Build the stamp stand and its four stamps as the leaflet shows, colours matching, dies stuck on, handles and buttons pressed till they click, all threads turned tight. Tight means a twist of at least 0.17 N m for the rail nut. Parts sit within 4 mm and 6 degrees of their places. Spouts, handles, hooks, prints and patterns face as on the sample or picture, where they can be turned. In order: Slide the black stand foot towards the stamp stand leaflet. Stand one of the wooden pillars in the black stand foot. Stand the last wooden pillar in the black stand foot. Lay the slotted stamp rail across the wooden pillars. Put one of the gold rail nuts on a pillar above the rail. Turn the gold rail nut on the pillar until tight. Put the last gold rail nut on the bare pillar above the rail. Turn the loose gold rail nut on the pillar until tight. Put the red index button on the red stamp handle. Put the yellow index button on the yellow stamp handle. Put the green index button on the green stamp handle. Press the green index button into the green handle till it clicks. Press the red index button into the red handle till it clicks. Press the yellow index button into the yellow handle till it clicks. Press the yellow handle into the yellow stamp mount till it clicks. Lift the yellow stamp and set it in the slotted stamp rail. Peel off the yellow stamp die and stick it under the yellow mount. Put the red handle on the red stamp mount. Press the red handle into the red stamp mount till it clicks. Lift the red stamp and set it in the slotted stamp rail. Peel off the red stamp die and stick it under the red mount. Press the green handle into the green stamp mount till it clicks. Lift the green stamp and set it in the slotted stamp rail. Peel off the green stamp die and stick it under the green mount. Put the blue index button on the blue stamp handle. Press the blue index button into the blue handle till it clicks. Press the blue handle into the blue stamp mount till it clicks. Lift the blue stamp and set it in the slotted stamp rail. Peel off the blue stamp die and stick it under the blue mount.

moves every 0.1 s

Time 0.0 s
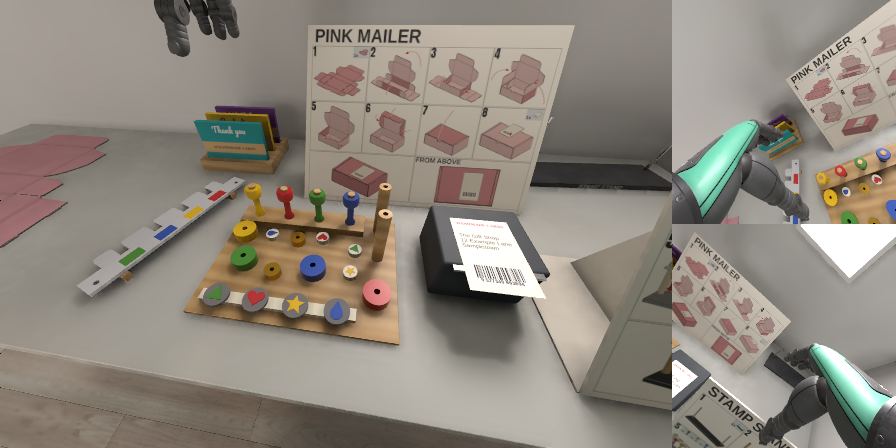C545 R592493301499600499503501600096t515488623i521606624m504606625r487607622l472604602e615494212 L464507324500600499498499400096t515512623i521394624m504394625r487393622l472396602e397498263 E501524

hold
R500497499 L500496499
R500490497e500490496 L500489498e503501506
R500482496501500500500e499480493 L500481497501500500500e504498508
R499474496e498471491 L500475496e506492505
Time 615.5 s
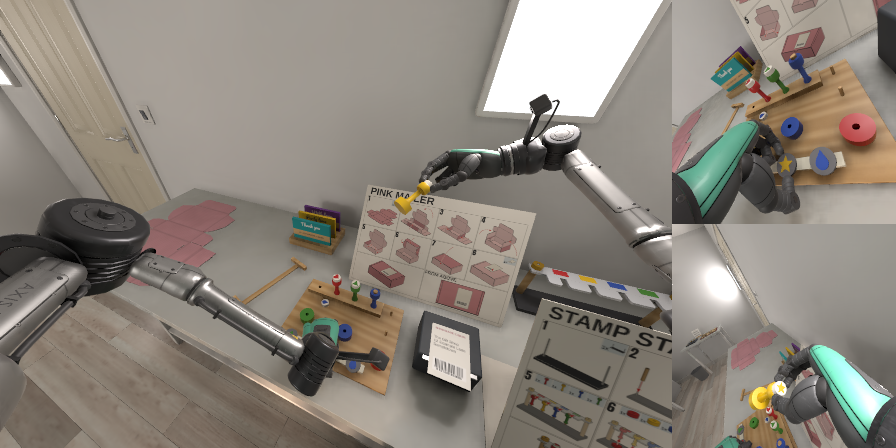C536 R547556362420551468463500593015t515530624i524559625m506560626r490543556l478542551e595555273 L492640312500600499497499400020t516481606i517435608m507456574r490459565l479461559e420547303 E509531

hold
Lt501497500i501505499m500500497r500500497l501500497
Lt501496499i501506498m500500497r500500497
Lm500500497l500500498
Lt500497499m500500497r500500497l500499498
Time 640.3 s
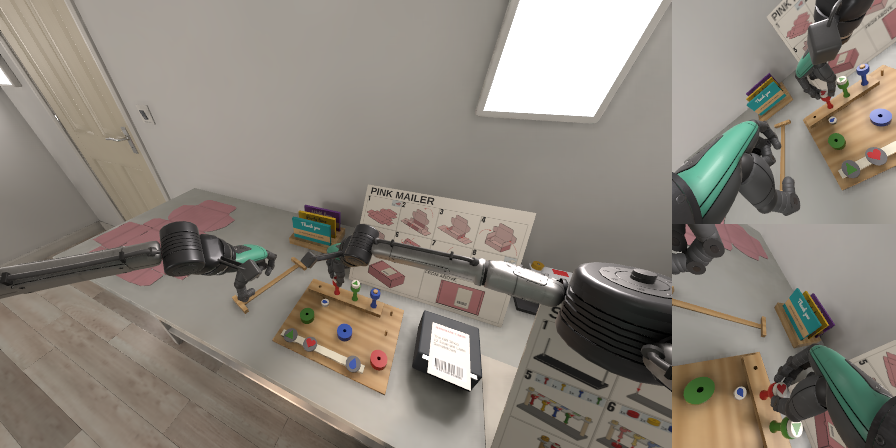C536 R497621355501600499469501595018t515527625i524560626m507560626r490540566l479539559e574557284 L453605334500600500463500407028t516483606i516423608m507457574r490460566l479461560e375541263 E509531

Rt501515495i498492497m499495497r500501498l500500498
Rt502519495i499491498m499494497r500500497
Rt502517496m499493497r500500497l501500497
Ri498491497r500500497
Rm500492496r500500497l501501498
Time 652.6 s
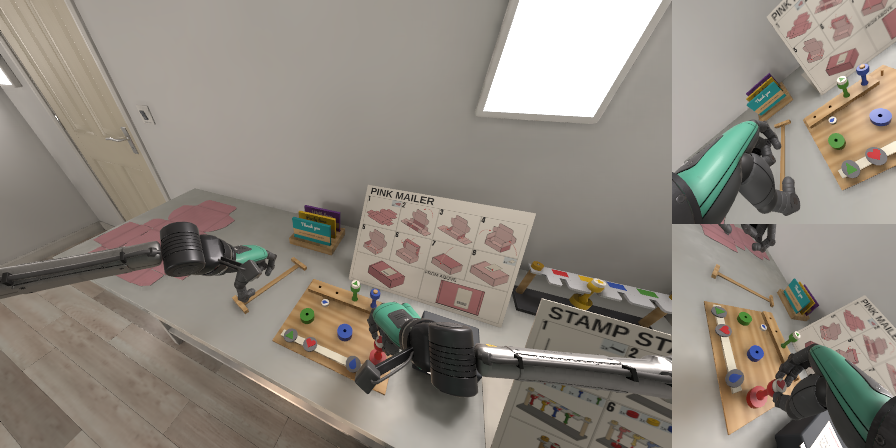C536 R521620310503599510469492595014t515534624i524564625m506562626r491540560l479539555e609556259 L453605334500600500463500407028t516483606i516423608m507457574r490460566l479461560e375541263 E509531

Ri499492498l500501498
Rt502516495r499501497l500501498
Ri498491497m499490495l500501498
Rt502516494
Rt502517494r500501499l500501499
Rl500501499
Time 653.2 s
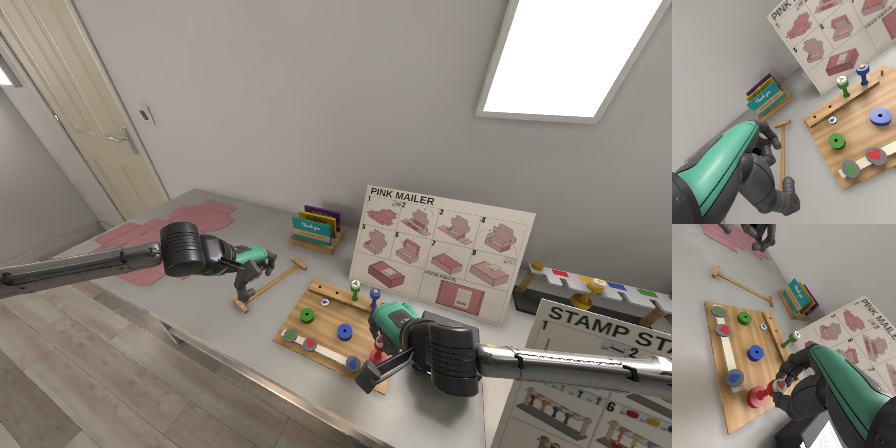C536 R521620310503599510469492595014t515534624i523564625m505562625r490541557l478542551e609556259 L453605334500600500463500407028t516483606i516423608m507457574r490460566l479461560e375541263 E509531

hold
Rt502518494i499490497m500490495r500502499
R500501500t502519493m500489495
R500503500
R500505500
hold
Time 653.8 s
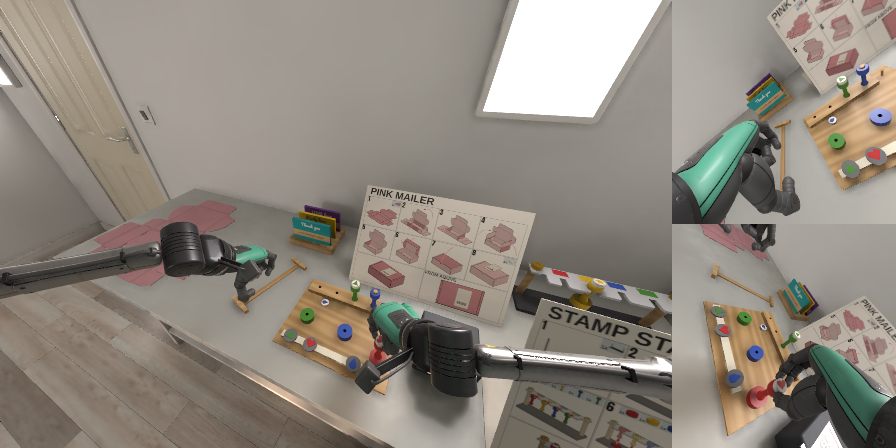C536 R521620311503599510469491595014t514534624i524564625m506562625r490543556l478542551e609557260 L453605334500600500463500407028t516483606i516423608m507457574r490460566l479461560e375541264 E509531

hold
hold
R501509499
R501513499
R501515499
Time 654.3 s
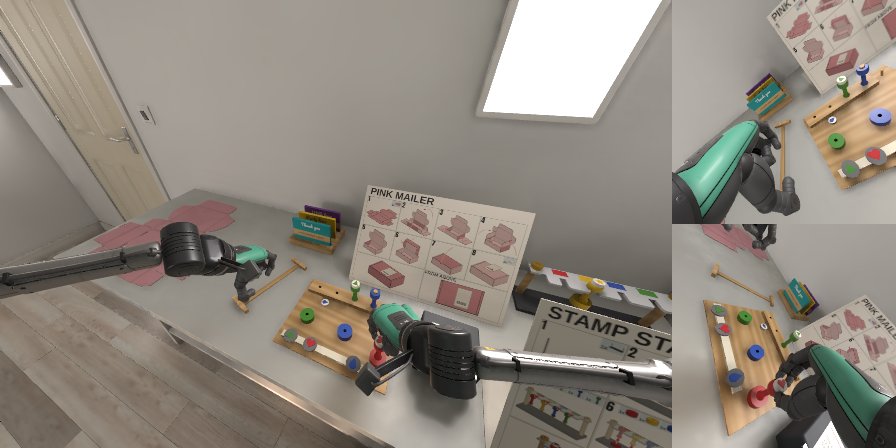C536 R521621311503599511469491594013t513535623i524565625m505562625r490543556l478542551e609557260 L453605334500600500463500407028t516483606i516423608m507457574r490460566l479461560e375541264 E509531

R500515499
R501515499
hold
Rt504519494i498490497m501490496
hold
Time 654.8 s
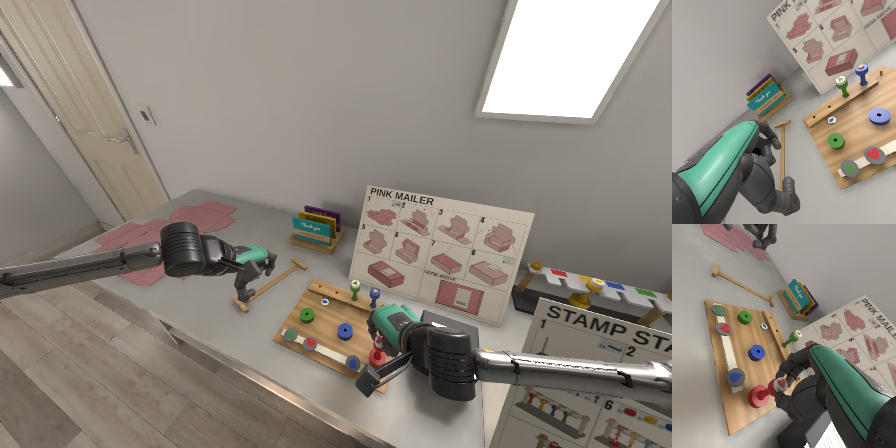C536 R521622311503599511469490594013t513535623i524564625m506562625r490543556l478542551e609558260 L453605334500600500463500407028t516483606i516423608m507457574r490460566l479461560e375541264 E509531

hold
hold
R500515500
R500516500
hold
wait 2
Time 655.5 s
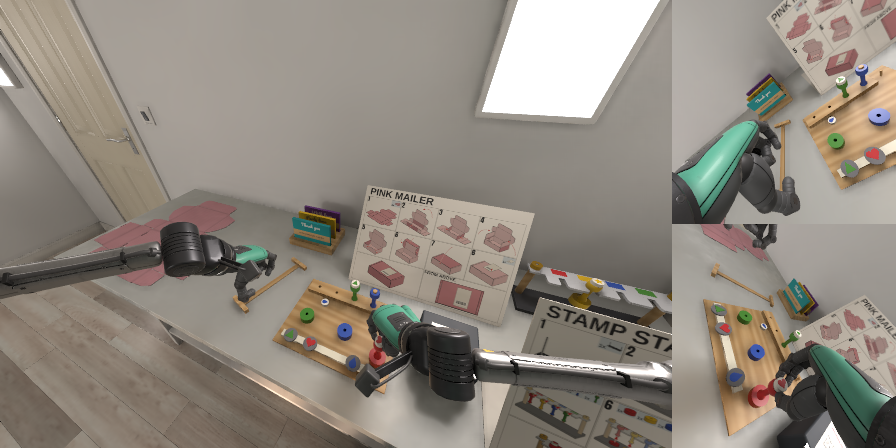C536 R521622311503599512469490594013t512535623i524564625m506562625r490543556l478542551e608558260 L453605334500600500463500407028t516483606i516423608m507457574r490460566l479461560e375541264 E509531

hold
hold
hold
hold
hold
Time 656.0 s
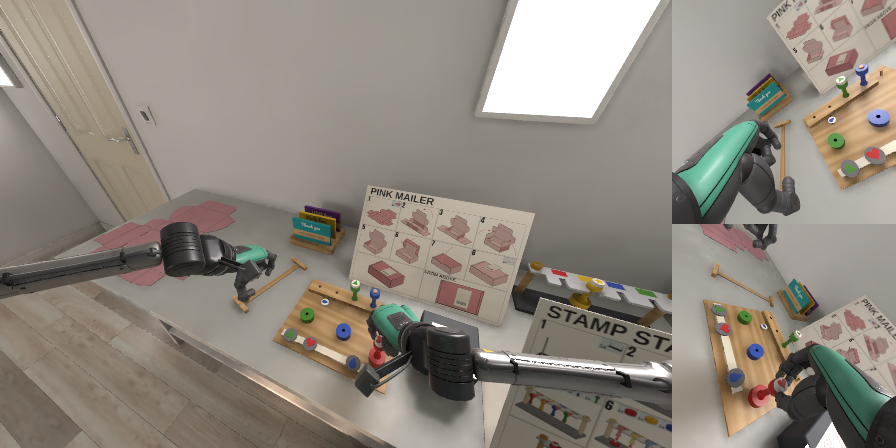C536 R521622311503599512469490594013t512535623i524564625m506562625r490543556l478542551e608558260 L453605334500600500463500407028t516483606i516423608m507457574r490460566l479461560e375541264 E509531

hold
hold
hold
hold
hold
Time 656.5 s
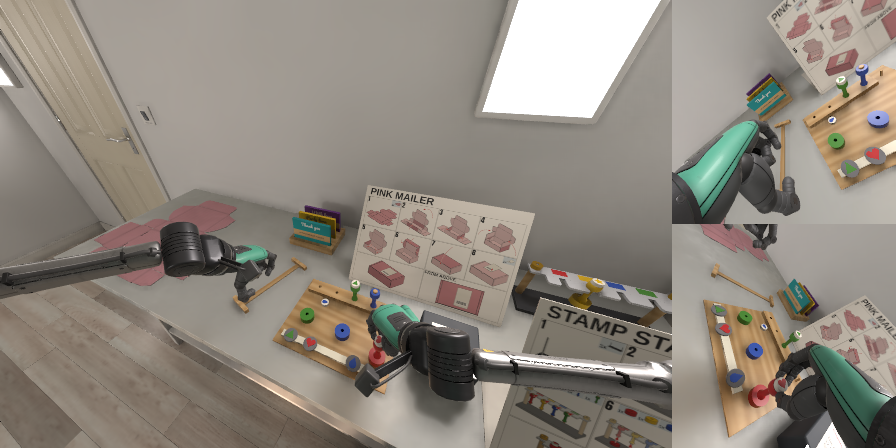C536 R521622311503599512469490594013t511536623i524565625m506563625r490543556l478542551e608558260 L453605334500600500463500407028t516483606i516423608m507457574r490460566l479461560e375541264 E509531

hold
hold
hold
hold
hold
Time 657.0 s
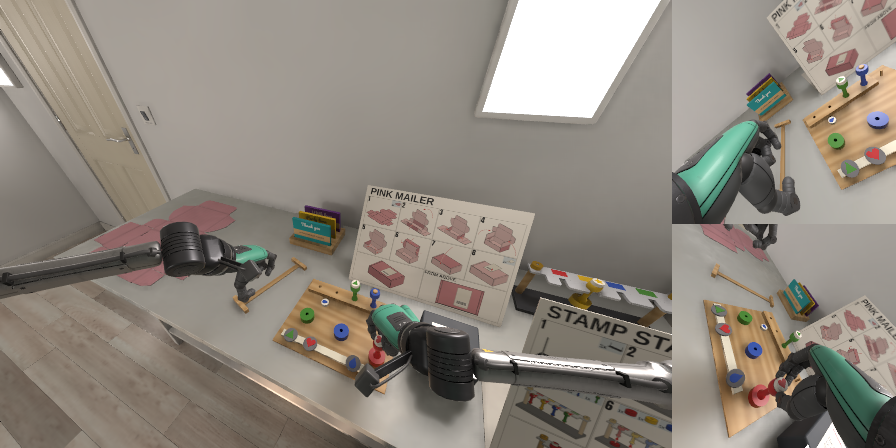C536 R521622311503599512469490594013t511536623i524565625m506563625r490543556l478542551e608558260 L453605334500600500463500407028t516483606i516423608m507457574r490460566l479461560e375541264 E509531

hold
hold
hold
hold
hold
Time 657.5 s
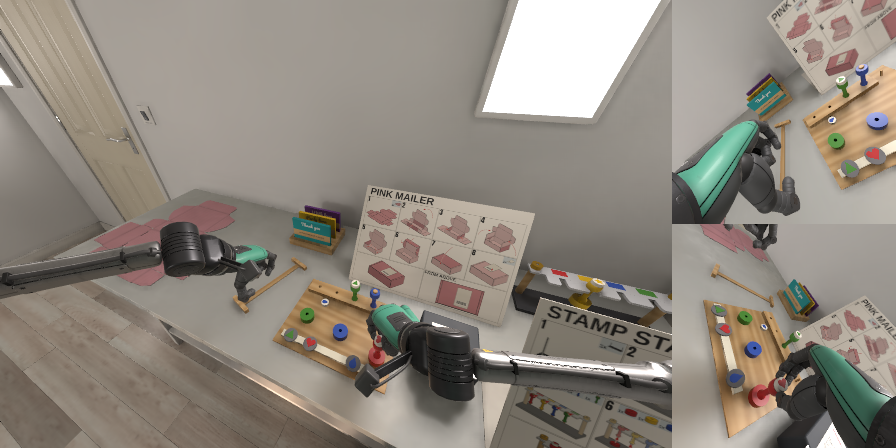C536 R521622311503599512469490594013t511536623i524565625m506563625r490543556l478542551e608558260 L453605334500600500463500407028t516483606i516423608m507457574r490460566l479461560e375541264 E509531

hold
R502510499
R502504499
R501499499
R501495499
hold
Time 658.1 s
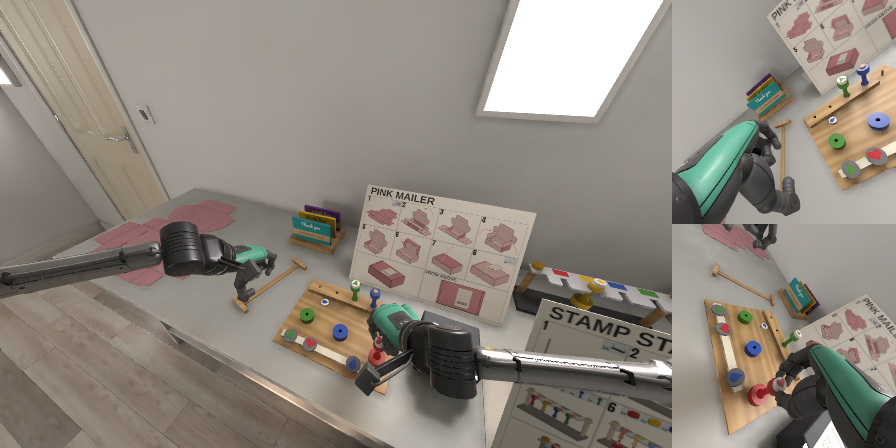C536 R521621310503599510469492595011t513537623i524565625m507562626r490543556l478542551e609557259 L453605334500600500463500407028t516483606i516423608m507457574r490460566l479461560e375541263 E509532

R500497500
hold
hold
hold
Rt502517493m499492496
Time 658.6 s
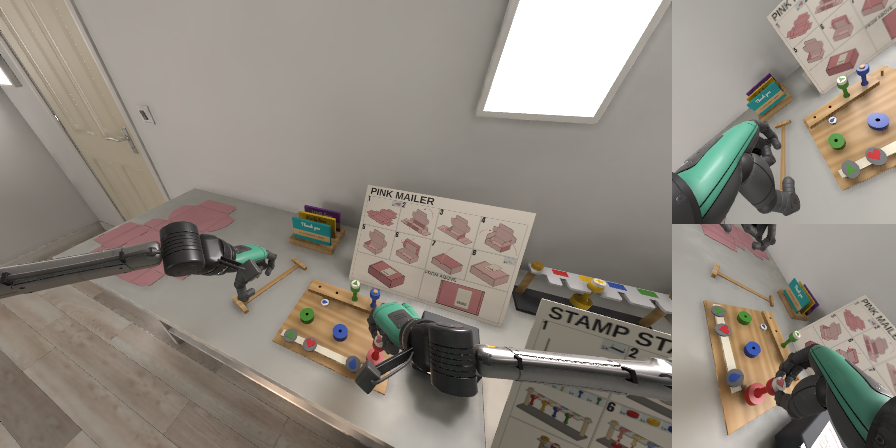C536 R521620310503599510469492595011t513537623i524565625m507561626r490543556l478542551e609557259 L453605334500600500463500407028t516483606i516423608m507457574r490460566l479461560e375541263 E509531

hold
R500500499
hold
hold
hold
R500502500
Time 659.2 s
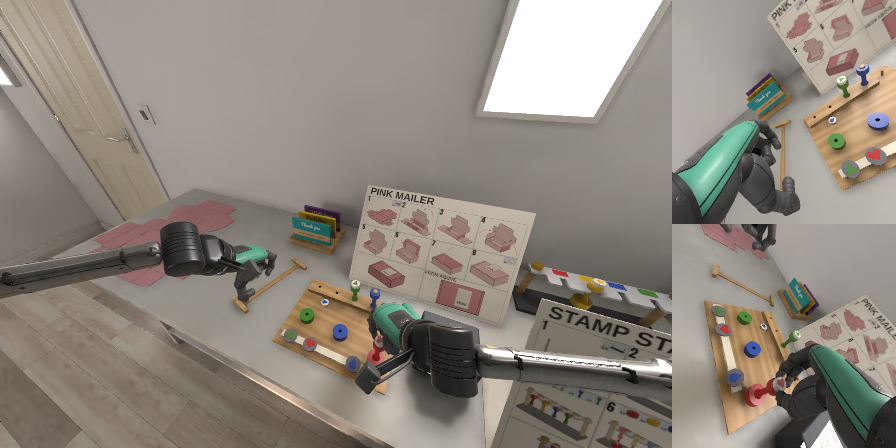C536 R521620310503599510469492595011t512537623i524565625m506561625r490543556l478542551e609557259 L453605334500600500463500407028t516483606i516423608m507457574r490460566l479461560e375541263 E509531

R500503500
R500504500
R500504500
hold
hold
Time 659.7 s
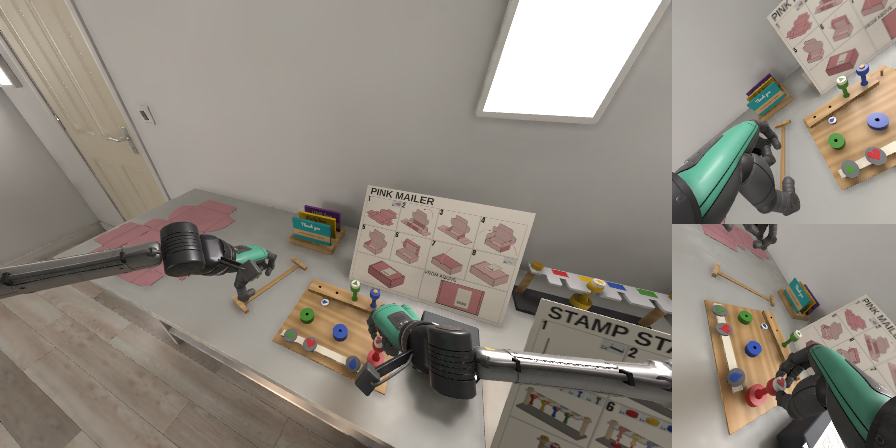C536 R521621310503599510469491595011t512538623i524565625m506561625r490543556l478542551e609558259 L453605334500600500463500407028t516483606i516423608m507457574r490460566l479461560e375541264 E509531

hold
R501501500
R500500500
hold
R500500500t502516494i498488497
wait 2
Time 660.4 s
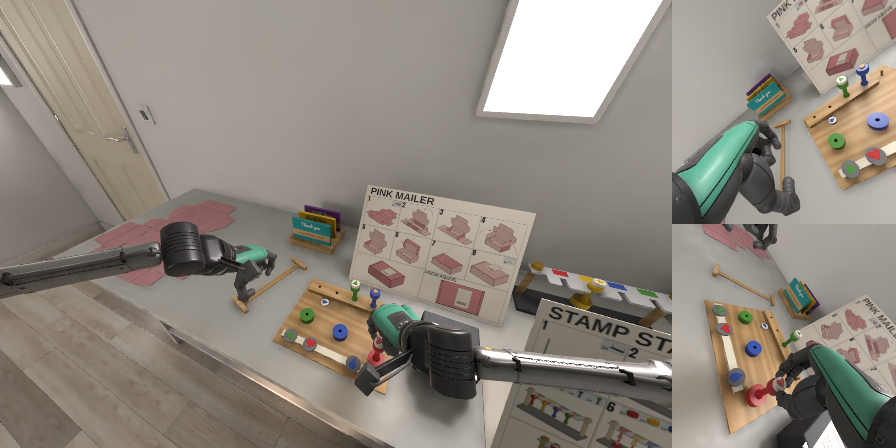C536 R521621310503599510469492595010t511538623i524565625m506561625r490543556l478542551e609558259 L453605334500600500463500407028t516483606i516423608m507457574r490460566l479461560e375541263 E509531

hold
hold
Rt502508497i499494498m500496498
Rt501500500i500501500m500499500
Rt500499500m500501500
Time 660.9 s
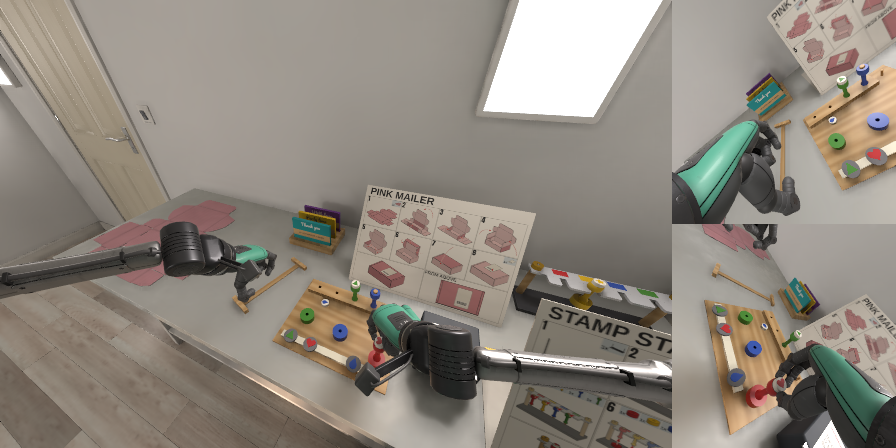C536 R521621310503599510469492595012t511537623i525565625m505561625r490543556l478542551e609558259 L453605334500600500463500407028t516483606i516423608m507457574r490460566l479461560e375541263 E509531

Rt500499500i500502500m500502500
Rt500498500i500502500m500503500
Rt500498500i500502500m500503500
Rt502488501i499508500m500508500r500498504l501498502
Rt503488501i499506500m500508500l500499503
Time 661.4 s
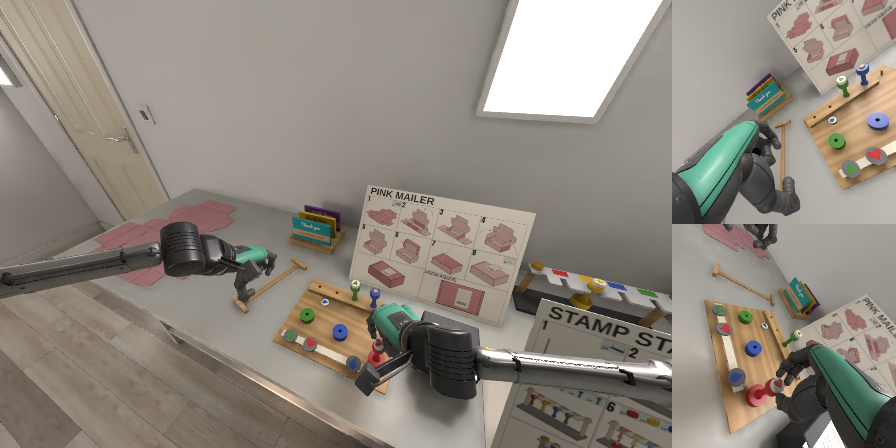C536 R521621310503599510469492595022t511532623i525570626m506566625r490543557l478541551e609558259 L453605334500600500463500407028t516483606i516423608m507457574r490460566l479461560e375541263 E509531

Rt503491501i499503500m501506500r500498507l500498506
Rt502496501i500499500l500499504
Ri500498500r500500504
Rt501499500r500500502l501500502
Rr500500502
Rl500500502
Rr500500501
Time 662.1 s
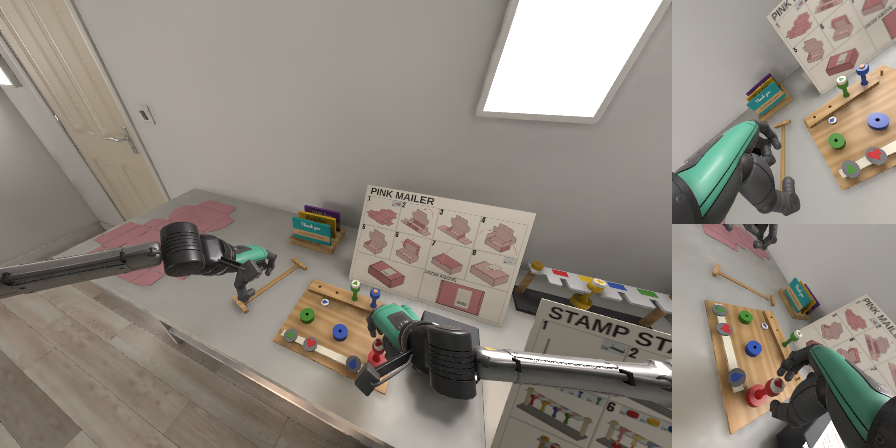C536 R521621310503599510469492595035t514522624i524572626m506572625r490541566l478539559e609558259 L453605334500600500463500407028t516483606i516423608m507457574r490460566l479461560e375541263 E509531

Rl500500501
hold
R499500500
R497501500e497498505
R496501499
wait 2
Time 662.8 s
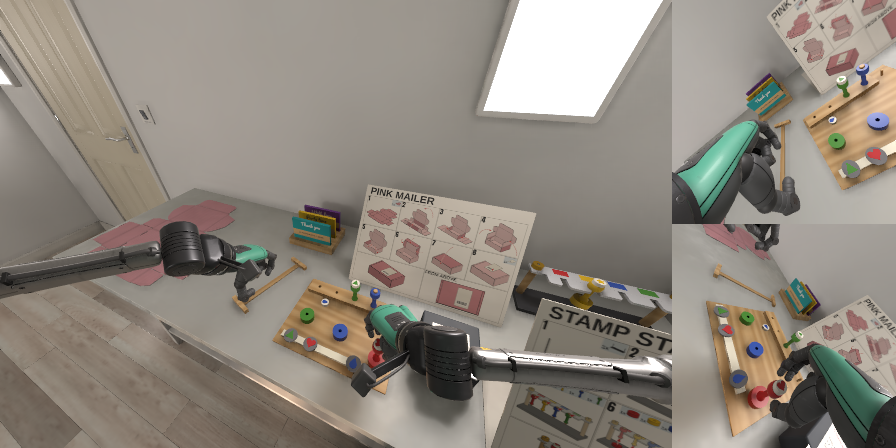C536 R520621310503599510469492595035t514522624i524572626m506572625r490541566l478539559e608557260 L453605334500600500463500407028t516483606i516423608m507457574r490460566l479461560e375541263 E509531

R500500500
hold
Rt501505500i500495500m500495500
hold
Ri500494500m500495500
Rt500504500i500494500m500495500
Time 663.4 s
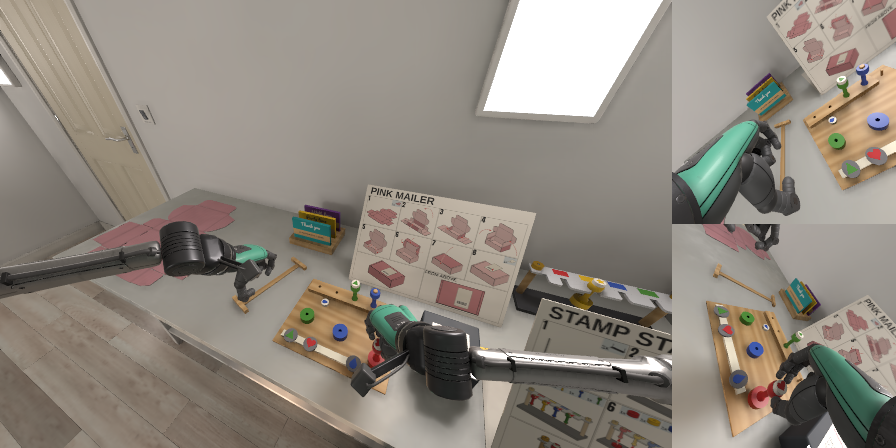C536 R520621310503599510469492595025t515527624i524566626m506567625r490541566l478539559e608557260 L453605334500600500463500407028t516483606i516423608m507457574r490460566l479461560e375541263 E509531

Ri500494500m500495500
Rt500504500i500494500m500494500
Rt500499500i500499500m500494500
Rm500494500
Rt500503499i499496499m500499499
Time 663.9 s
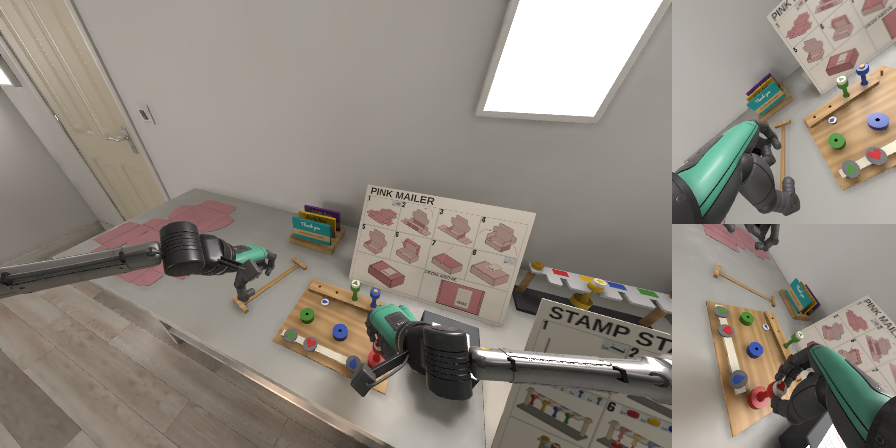C536 R519621310503599510469492595020t515526625i524562626m507559626r490541566l478539559e608557260 L453605334500600500463500407028t516483606i516423608m507457574r490460566l479461560e375541263 E509531

Rt501512497i499493498m500497498r500500499l501500499
Rt502518495i499491497m499495497r500500497l501500497
Ri499491497m499494497
Rr500500497l501500497
Ri498491497m500493497r500500497
Rt502516496l500500498
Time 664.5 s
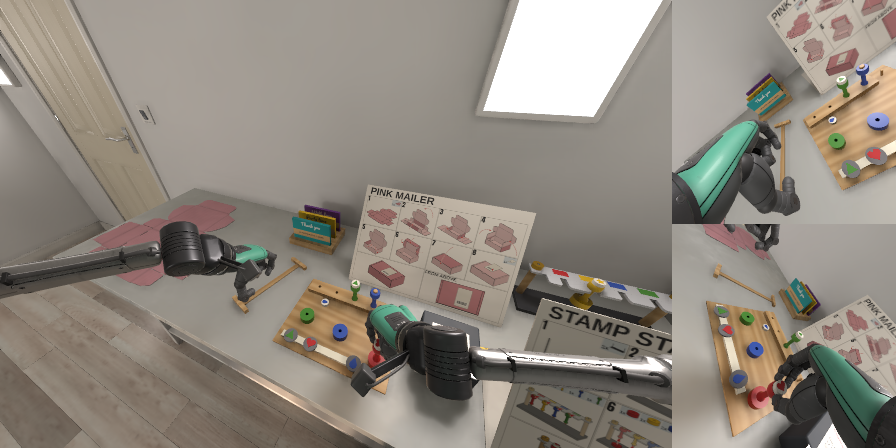C536 R520621310503599510469492595015t515530624i524561626m506559625r490540561l479539555e608557260 L453605334500600500463500407028t516483606i516423608m507457574r490460566l479461560e375541263 E509531

Ri498490497r500500497l500500498
Rl500500498
Rt501508498i499495499m500496499r500500499l500500499
Rt500499500i499500500m500499500r500500502l500500501
Ri500501500m500501500r500500502
Rt500498500i500502500m500502500
Rt500498500m500503500
Rt500497500i500503500m500503500
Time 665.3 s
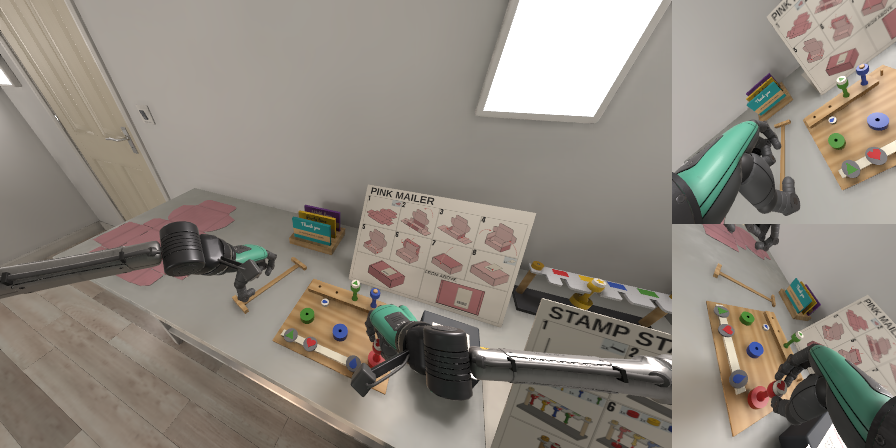C536 R520621310503599510469492595021t515527624i525564626m506562626r491540561l479540555e608557260 L453605334500600500463500407028t516483606i516423608m507457574r490460566l479461560e375541263 E509531

Rt500491500i500509500m500510500r500500502l500500502
Rt500493500i499508499l500500503
Rt500497500m500507500r500500502l500500504
Rr500500502l500500502
Rl500500502
Rr499500502
hold
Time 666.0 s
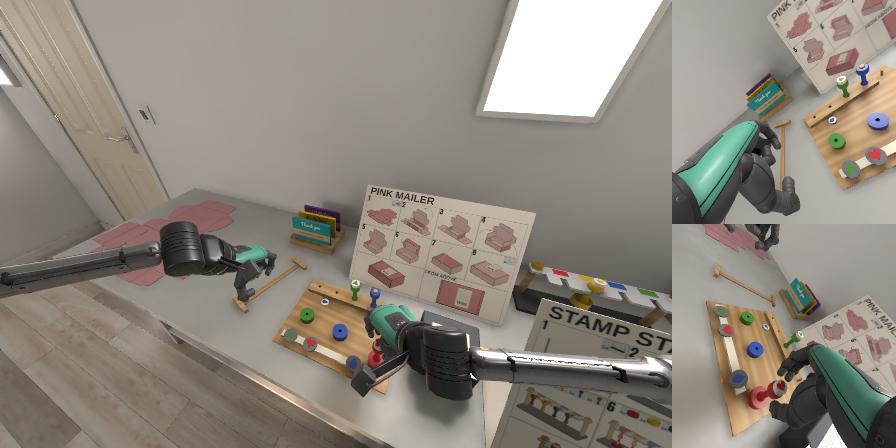C536 R520621310503599510469492595036t515521624i524572625m506572626r490540565l478539559e608557260 L453605334500600500463500407028t516483606i516423608m507457574r490460566l479461560e375541263 E509531

hold
R500499500499499500500r500500501
R500499500499496500500
R500499500498492500500
R500500500498489500500
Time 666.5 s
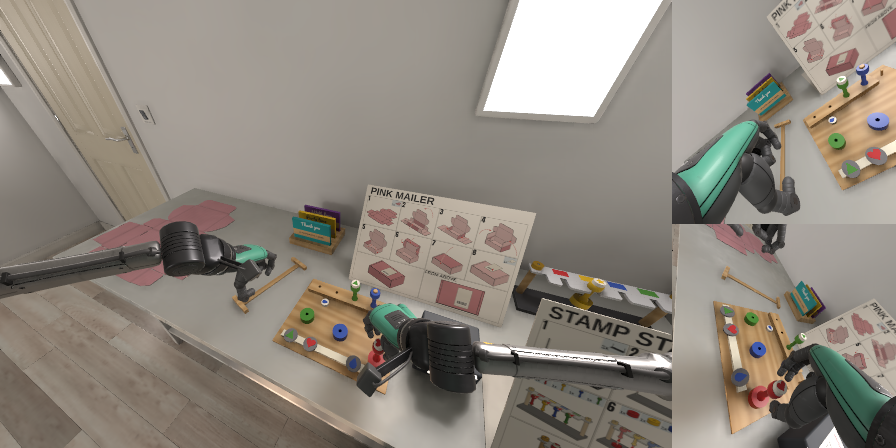C536 R519621310503600508461494592036t515521624i524572625m506572626r490540566l478539560e608556260 L453605334500600500463500407028t516483606i516423608m507457574r490460566l479461560e375541263 E509531

R500500500497487500500
R500500499496486500500
R500499500496486500500
R500499500497486500500
R500499500497487500500
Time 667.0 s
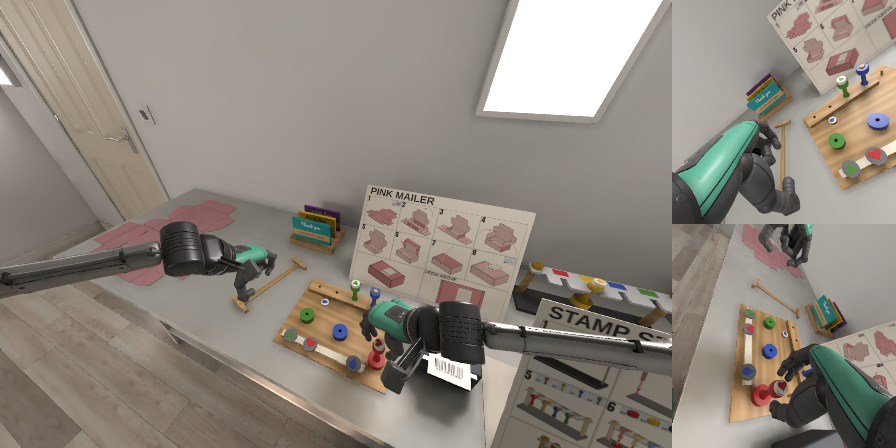C536 R519621309502600502440499580036t515521624i524572625m506572626r490540566l478539560e611552259 L453605334500600500463500407028t516483606i516423608m507457574r490460566l479461560e375541263 E509531

R500500500497489500500
R500500500498492500500
R500499500499495500500
hold
hold
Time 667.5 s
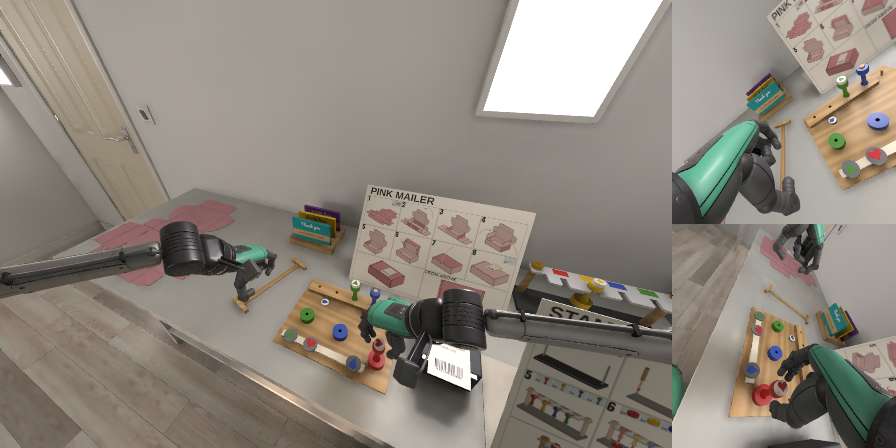C536 R519621309502600499432501573036t515521624i524572625m506572626r490540566l478539560e611549259 L453605334500600500463500407028t516483606i516423608m507457574r490460566l479461560e375541263 E509531

hold
Rt500505500i500496500m500494500
hold
R500500500t500505500i500496500m500494499
Rt500504500i500496500m500494499
Rt500504500i500496500m500495500
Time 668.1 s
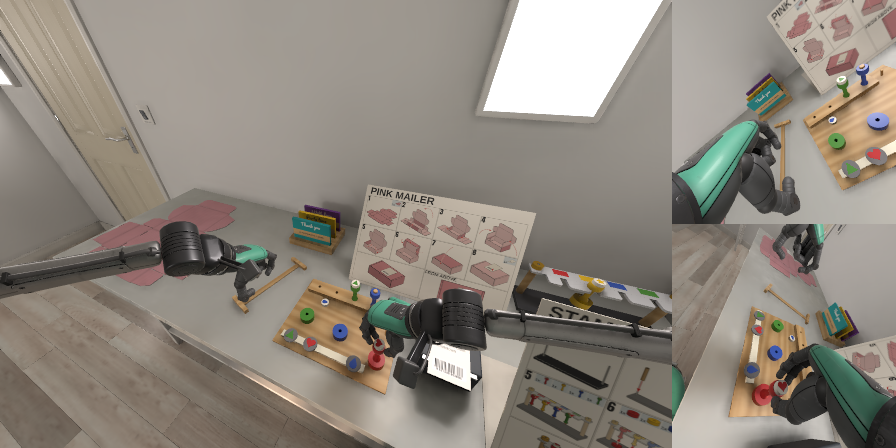C536 R519621309502600499432502573022t515527624i524566625m506563625r490540566l478539560e611549259 L453605334500600500463500407028t516483606i516423608m507457574r490460566l479461560e375541263 E509531

Rt500504500i500496500m500496500
Rt500504500i500496500m500496500
Rt500499500i500496500m500501500
Ri500496500m500501500
Rt500505499i500499500m500497499
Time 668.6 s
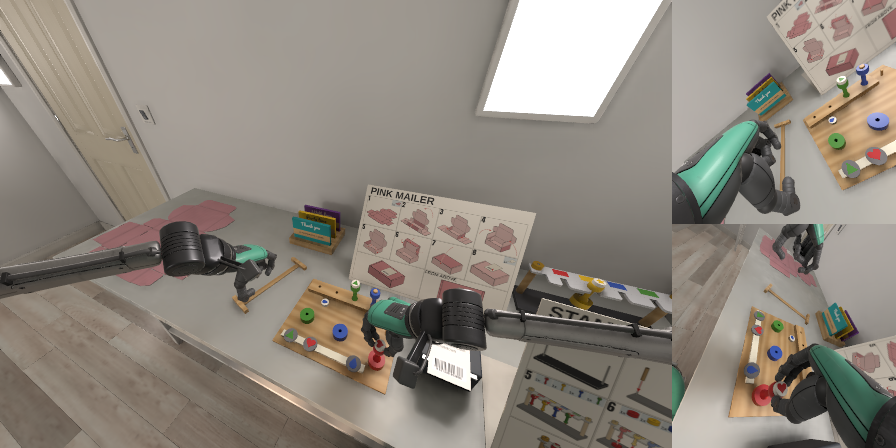C536 R519621309502600499432501573019t515528625i524561625m506563625r490540566l478539560e611549259 L453605334500600500463500407028t516483606i516423608m507457574r490460566l479461560e375541263 E509531

Rt501514497i499497499m500493498r500501498l501500498
Rt502515496r500500497
Rt502515496i499494498m500493497r500500497l501500497
Ri499493497m499491496r500500497
Rt501514496r500500497l500500498
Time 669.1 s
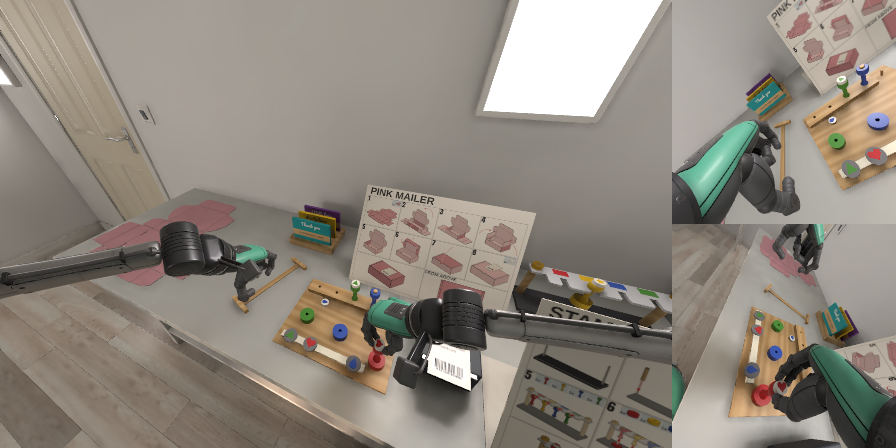C536 R519621309502600499432501573015t515531624i524561625m506562626r490540562l479540556e611549259 L453605334500600500463500407028t516483606i516423608m507457574r490460566l479461560e375541263 E509531

Rt501515495r500500497l500500498
Rm500491496r500500497l500500498
R500497500 L503502498
R500491500r500501497l500501498 L508505495
R501480501500500501500e504486498 L517510490
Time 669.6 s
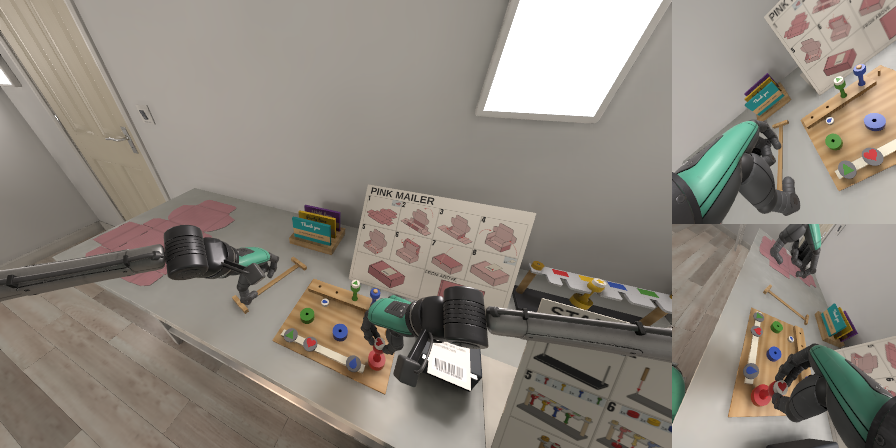C536 R519619309501600499432502573015t515532624i524561625m506562626r490540558l478540553e611548259 L455607333500600500463500407028t516483606i516423608m507457574r490460566l479461560e375541264 E509531

R503467502500500502500 L527517484
R507459506500499506500r500501499l500501498 L536522478e514507525
R511457512499498511500 L541525475e518510530
R516457517499498515500t501515495m500490495r500501499 L540525476e522514531
R518459519499498517500t501516495i499493498m500489495r499501499 L534527479e522517527
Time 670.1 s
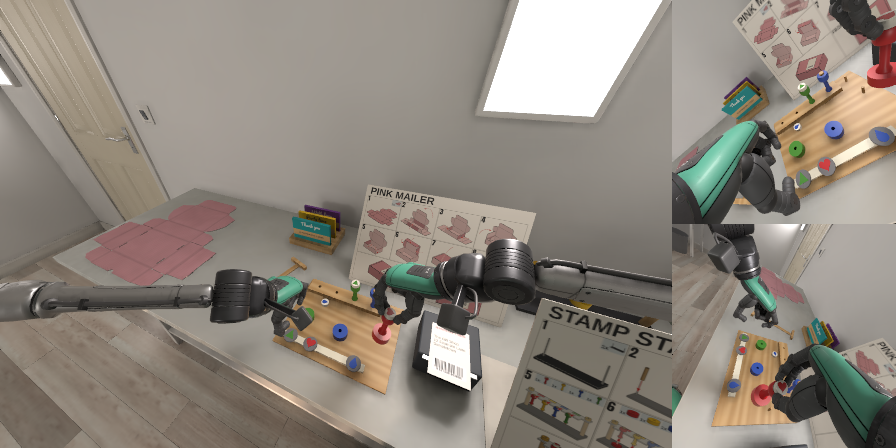C536 R524598315484599498431490572015t515532624i524561625m506562626r490542556l478541551e616540252 L474619321500600500463500407028t516483606i516423608m507457574r490460566l479461560e383546277 E509531

R519458520500498518500t501518494i499492498m500488495r499501499 L525525485
R518458521499498518500t501519493m500488494 L514526492
R518459520499498518500r500501500 L506523496
R518460519499498519500m499487494 L501518499
R518461519499498519500t502519494i498492497 L500512500
